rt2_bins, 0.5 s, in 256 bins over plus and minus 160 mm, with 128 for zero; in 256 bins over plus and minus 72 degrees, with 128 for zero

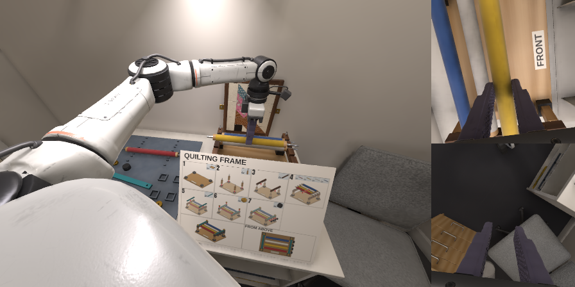R 320 -360 324, 0 0 -100, 61 79 0, 34. L 573 247 191, 1 1 -100, -86 -51 -2, 27. Base. Head 40 40. Camera 135 55 552, 58 49 -64, 64 -76 0

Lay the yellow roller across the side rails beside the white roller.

0 128 128 128 128 128 128 187 133 110 109 128 129 128 253 128 128 128 128 128
